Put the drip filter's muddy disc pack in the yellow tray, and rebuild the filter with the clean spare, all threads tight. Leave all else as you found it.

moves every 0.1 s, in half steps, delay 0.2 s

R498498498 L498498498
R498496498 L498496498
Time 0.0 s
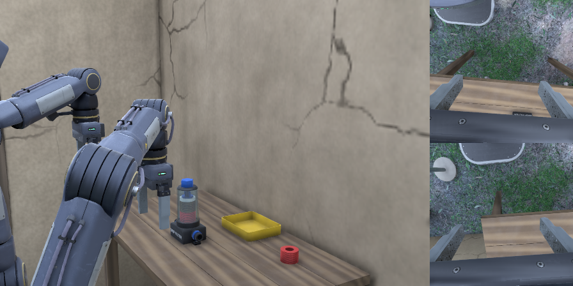C510 R464586495500600500449500586110e456542419 L415570547500600500450500586110e372536486

R498488498e500490500 L498488498e500490500
R498476498e500476500 L498476498e500476498
R500466498e500464500 L498464498e500464498
R500458498e500458500 L498456498e500458500
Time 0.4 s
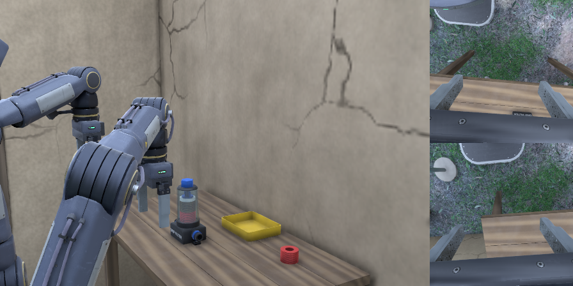C510 R464585495500600500449500586110e456542419 L415569547500600500450500586110e372535486

R498448498e500456502 L498450498e500456504
R498440498e500456502 L500442498e499454506
R498448498e500456502 L500448498e500456504
R500456498e500458500 L498456498e500458500
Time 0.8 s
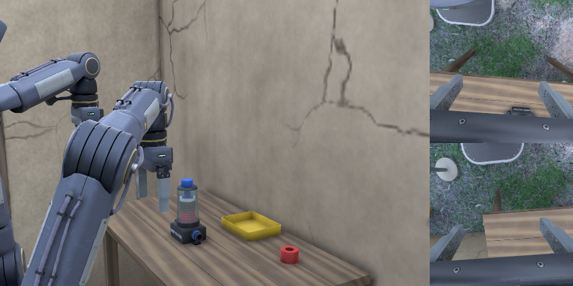C510 R464576495500600500449500586110e456534419 L415560547500600500450500586110e372527486

R498456498e500456500 L498456498e500456500
R498454498e500454500 L498452498e500456500
R498456498e500454498 L498456498e500456500
R500458498e500456500 L498458498e498458500
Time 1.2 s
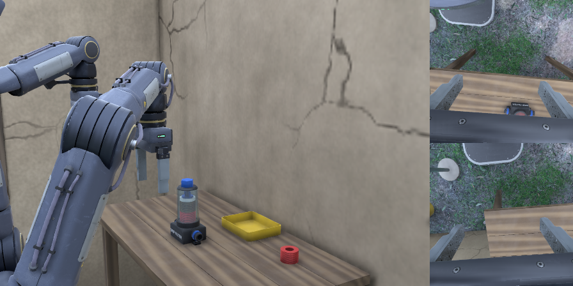C510 R464565495500600500449500586110e456525419 L415549547500600500450500586110e372518487

R498456498e500458500 L498456496e500458500
R498456498e500456500 L498456496e500456498
R498458498e500456498 L498458498e500458498
R498456498e500456498 L500456498e500456500
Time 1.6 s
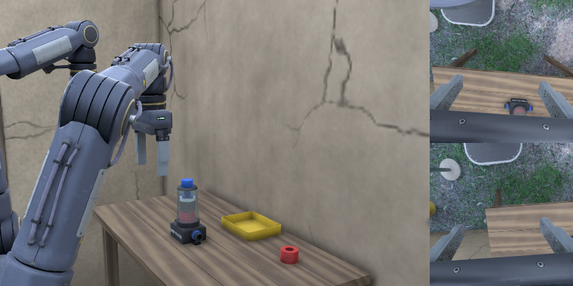C510 R464556495500600500449500586110e456515419 L415540547500600500450500586110e372509487

R498454498e500456500 L500454498e500456502
R498454498e500456500 L498454498e500456500
R498456498e500456500 L496456498e500456498
R498456498e500456500 L498454498e500456500
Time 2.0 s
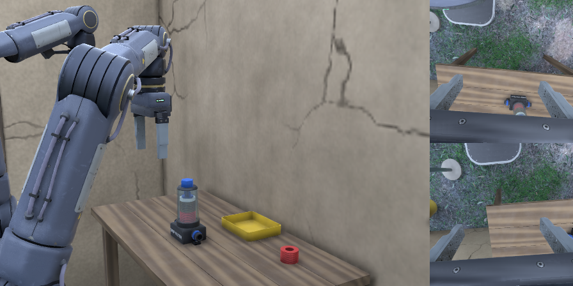C510 R464546495500600500449500586110e456506419 L415531547500600500450500586110e372500487

R498454496e500456498 L498452496e500454500
R498458496e500456498 L498460498e500456498
R500468498e502456496 L498470498e501456494
R500480498e502470498 L498480498e500470496
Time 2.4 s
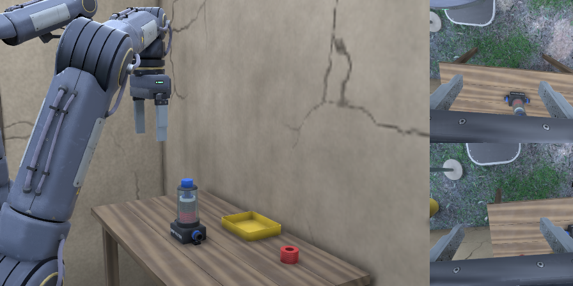C510 R464537495500600500449500586110e456497419 L415521547500600500450500586110e372490487

hold
hold
hold
hold
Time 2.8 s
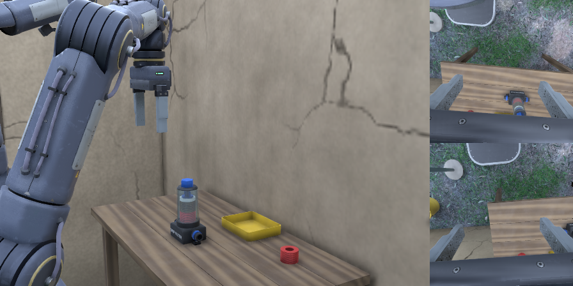C510 R464534495500600500449500586110e456491419 L415519547500600500450500586110e372484486

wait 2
B502504501
B505510502
B509517503
L498500504 B513524505
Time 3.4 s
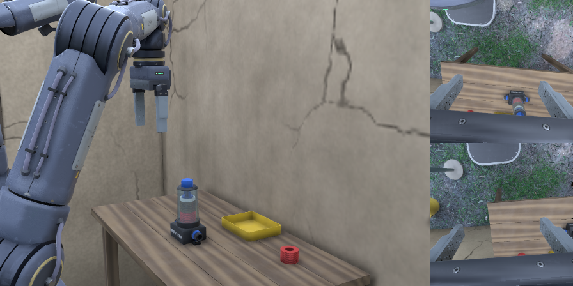C510 R464534495500600500449500586110e456491419 L415518547500600500450500586110e372484486

B516531507
B518536508
B521541508
B524547509
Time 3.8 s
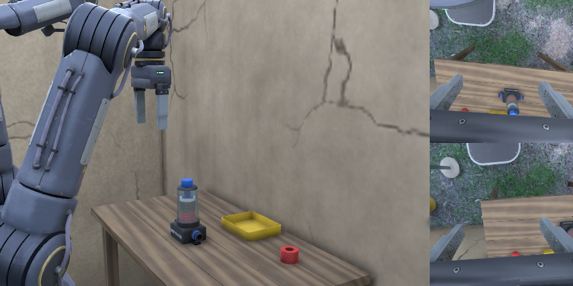C510 R463534507500600500448500586110e456491431 L413518558500600500448500586110e371484497

B527552511
B528555512
B530559512
B532562512
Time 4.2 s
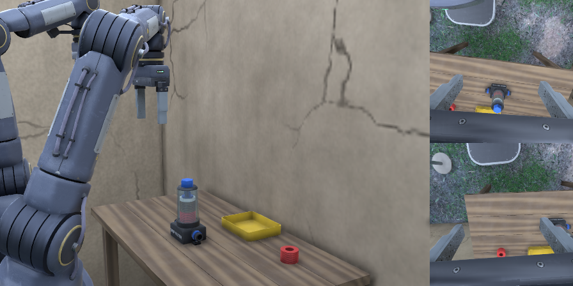C510 R460534530500600500446500584110e455491454 L408518580500600500446500584110e368484518

B534566514
B534567514
B534568514
B534567514
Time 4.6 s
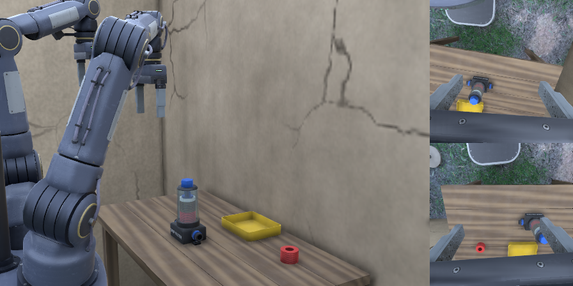C510 R454534561500600500443500582110e452491485 L401518609500600500443500582110e364484545

B534567514
B534565513
B532563513
B531561513
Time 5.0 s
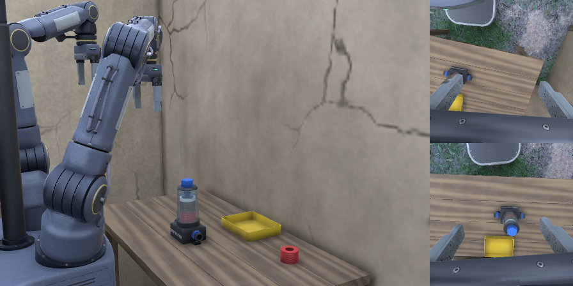C510 R447534595500600500440500580110e448491519 L392518641500600500440500580110e357484575

B529557512
B527552511
B524548510
B522543509
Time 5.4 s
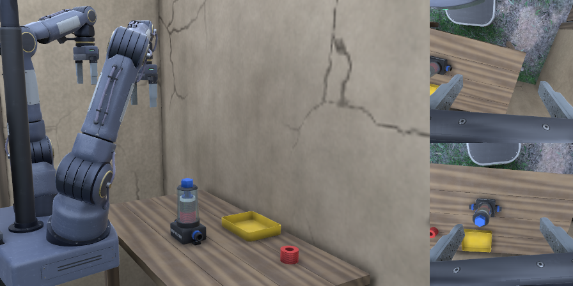C510 R440534623500600500437500578110e443491549 L384518667500600500437500578110e350484603

B519536507
B516531506
B513524505
B509518504
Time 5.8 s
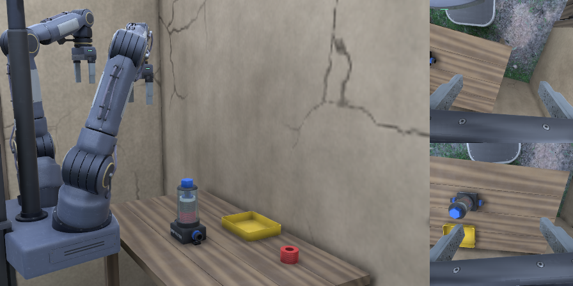C510 R433534648500600500435500576110e439491571 L375518690500600500435500576110e345484622

B505511502
hold
hold
hold
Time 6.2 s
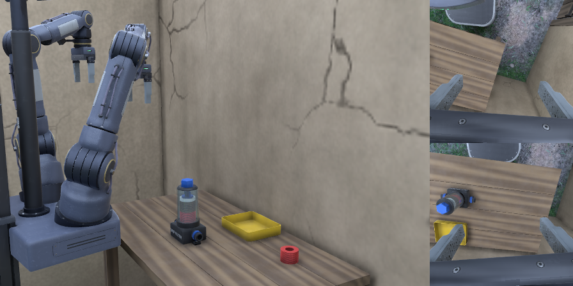C510 R430534657500600500434500575110e437491580 L372518699500600500434500575110e342484630

hold
hold
hold
hold
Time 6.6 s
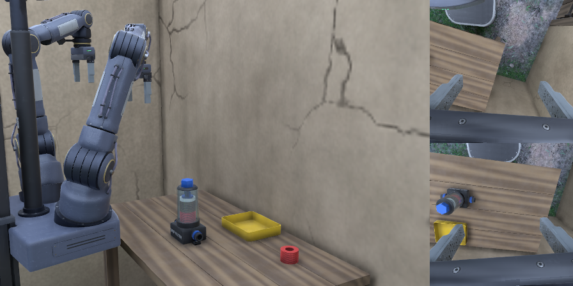C510 R431534657500600500434500575110e437491581 L372518698500600500434500575110e342484630

hold
R525512476 L524512478500520500466
R551528455 L551526459500540500500
R571538437 L575538440502560500500
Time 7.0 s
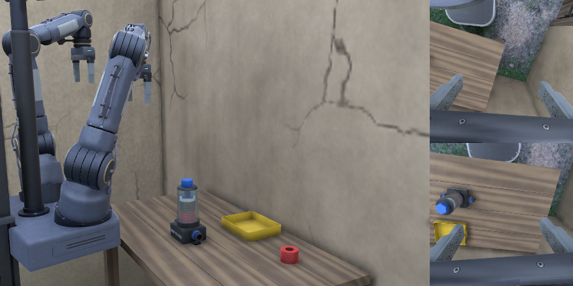C510 R431534657500600500434500575110e437491581 L372518698500600500435500576110e342484631

R578542430 L584542433502570500500e483502490
R582544428 L586544431500574500500e483502504
R584546427 L588544431498574498500e486500521
R584546427 L588546433498576498500e491498529
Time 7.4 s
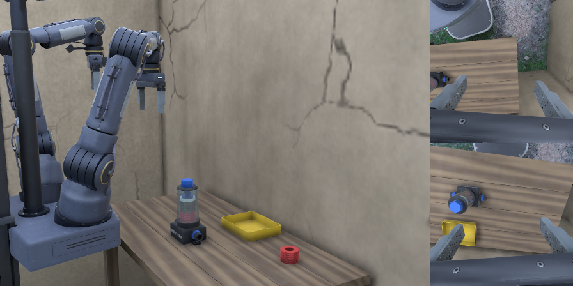C510 R443541646500600500434500575110e440490568 L385526688499600501467499594097e339485628

R582544428 L588546433500576498500e509498529
R582544428 L588546433500574498500e529498515
R582544428 L588544433498574498500e549498497
R584546427 L588544433498576498500
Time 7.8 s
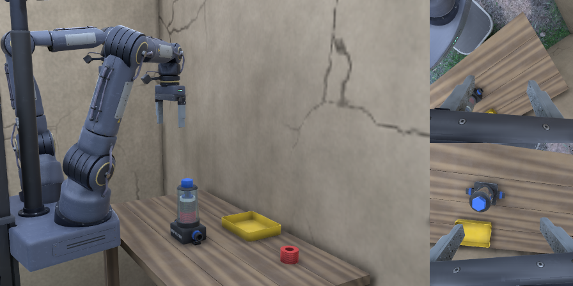C510 R461551632500600500434500575110e441489556 L404535674499600500521500598076e338484632

R582546428 L588544433500574498500
R584546427 L588546433500576498500
R584544429 L588546433498576498500
R584544429 L587546435498576498500
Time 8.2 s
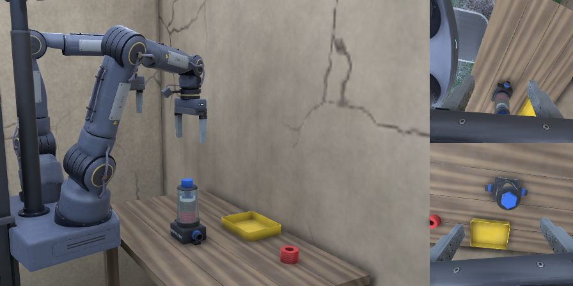C510 R481562615500600500434500575110e441490550 L424546659499600500572500569076e350484630

R582544430 L587546435498576498500
R582544428 L587546435500576498500e585528457
R580544430 L587544437500574498500e589540439
R580546430 L587546435500574498500e589550435
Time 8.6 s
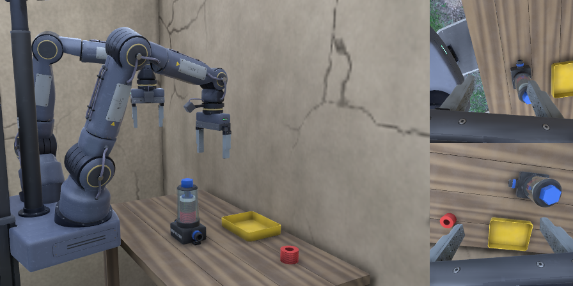C510 R499572600499600500434500575110e443491548 L442556645500600500598500521076e366487625

R580544432 L583548436498574500500e582552450
R582544432 L581556438498576500500e579556456
R577542434 L576564444498574498500e575560460
R567538441 L565578453500574498500e565556473
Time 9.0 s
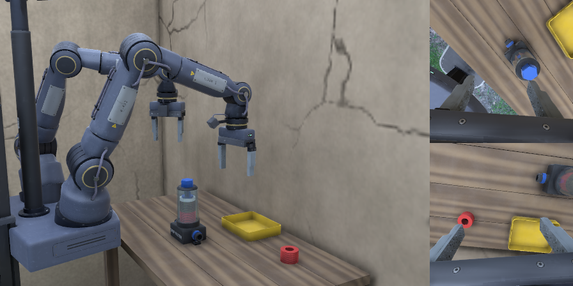C510 R516582585499600500434500575110e451494550 L461566631499600500594501467076e384497612

R551528453 L552586461500572498500
R529514475 L535586476498564498500
R509504493 L517570488498550498500
L502540496500528498500
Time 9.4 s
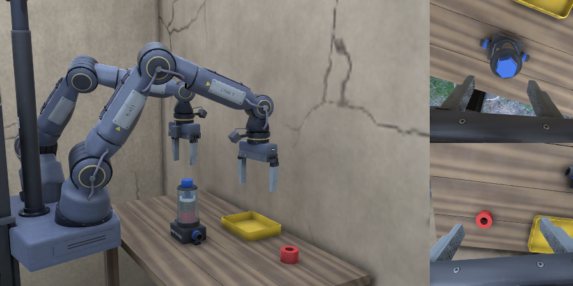C510 R530589574499600500434500575110e460500551 L474583621499600500564501424076e397508607

L498514500500510498500
hold
hold
hold
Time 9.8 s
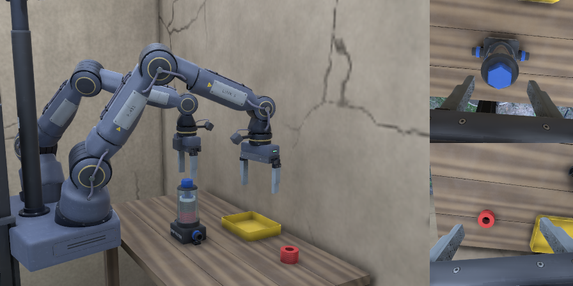C510 R530590573500600500434500575110e461500551 L475591620500600500550500413076e401511607

hold
R494496501 L496496502
R494494501
L494496501
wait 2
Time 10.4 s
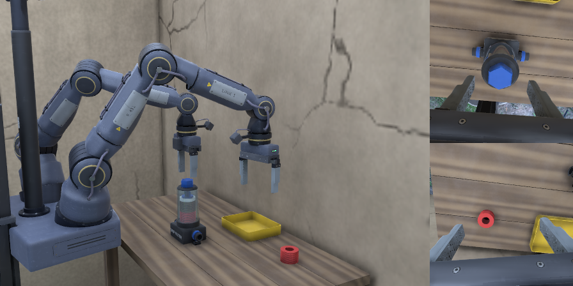C510 R530589574500600500434500575110e461500551 L475591620500600500550500413076e401511607

L498498500
L498508500
L498526500
L496540500500502500500
L496544500
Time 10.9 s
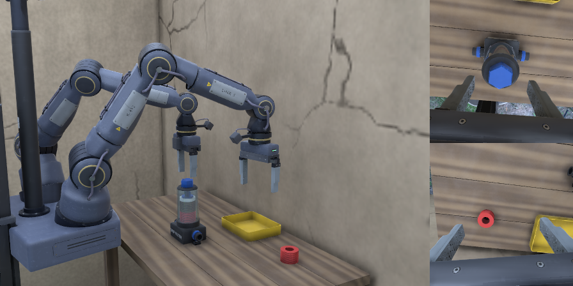C510 R530589574500600500434500575110e461500551 L475591620500600500550500413076e401511607

L496532500
hold
L496502502
hold
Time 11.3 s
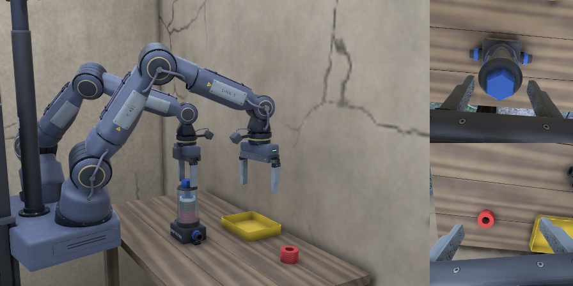C510 R530589574500600500434500575110e461500551 L475599620500600500549500413076e403513606

L496498500500500500460
L498498500500500500460
L498498500500500500460
L498498502500500500460
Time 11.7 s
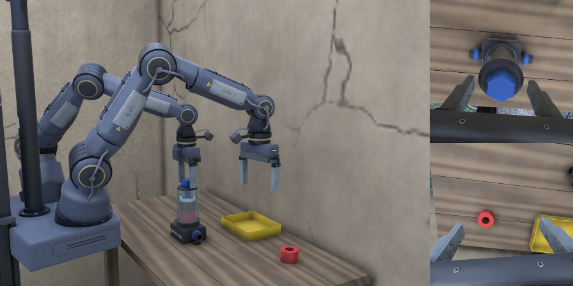C510 R530589574500600500434500575110e461500551 L475600620500600500549500413076e403513606

L496498500500500500472
hold
hold
hold
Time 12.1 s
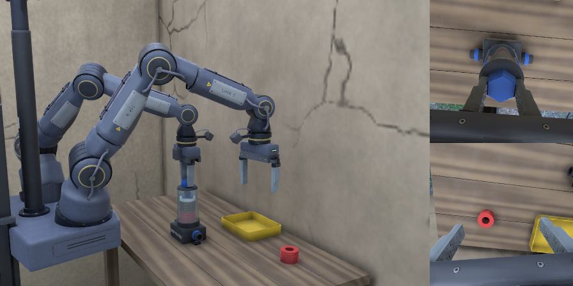C510 R530589574500600500434500575110e461500551 L475600621500600500549500413038e403513606

hold
L498498498500500500490
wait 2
L498498498500450498500
L498498498500400498500
L498498498500376498500
L498498498500374498500
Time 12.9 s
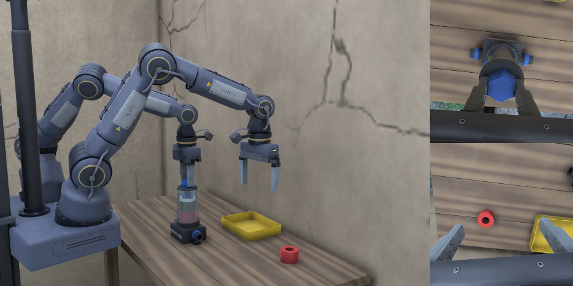C510 R530589574500600500434500575110e461500551 L475600621500600500559500419037e403514605

L498498498500372498500
L498498498500374500500
L498498498502376500500
L496498498502378500500e502518482
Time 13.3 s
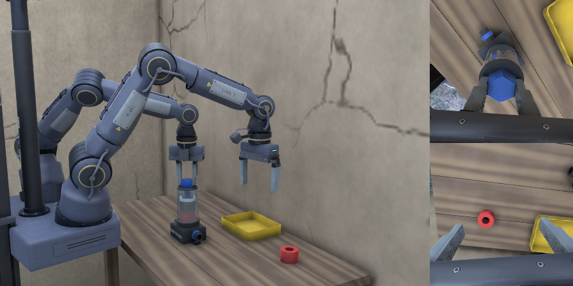C510 R530589574500600500434500575110e461500551 L475599621500600500600500495037e403518598

L496498498502376500500
L496498498502374500500e500504496
L496498498502374500500e502500502
L496498498500376500500e502500502
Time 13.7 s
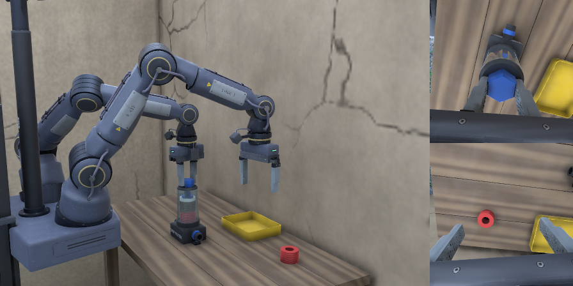C510 R530589574500600500434500575110e461500551 L475599621500600500567500574037e403522594

L496498498500374500500e502502500
L496498498500376500500e502502500
L496498498500376500500e502502500
L496498498500374500500e504502500
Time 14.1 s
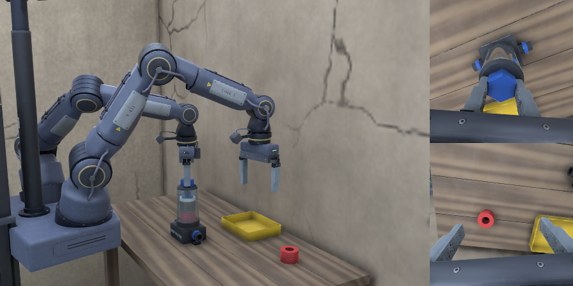C510 R530589574500600500434500575110e461500551 L475599621500600500484500599037e403522594

L496498498500376500500e504506498
L496498498500374502500e504502502
L496498498500374502500e504500504
L496498498500376500500e504502502
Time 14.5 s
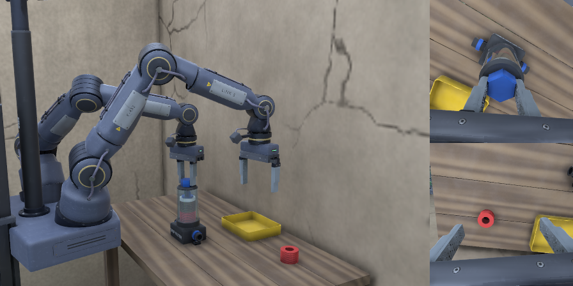C510 R530589574500600500434500575110e461500551 L475599621500600500413500550037e403522594

L496498498500376500500e504502502
L496498498500384500516
L496498498500424500500e504506496
hold
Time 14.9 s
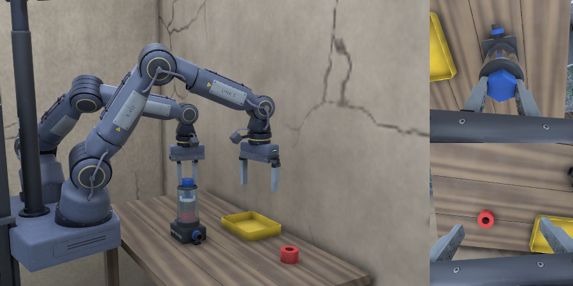C510 R530589574500600500434500575110e461500551 L475599621500600500407500463037e403522594

L498498500500494500500
hold
hold
hold
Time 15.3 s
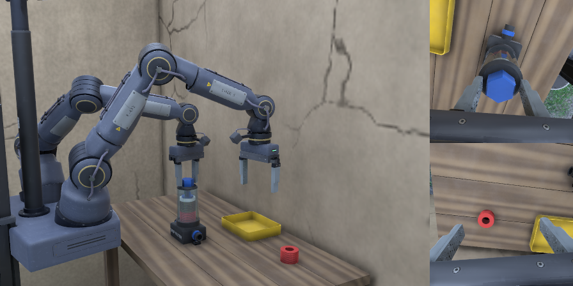C510 R530589573500600500434500575110e461500551 L475599620500600500425500434053e403523593

L496500502500548500500
L496500502500596500500
L498498502500618500500
L498498500500618500500
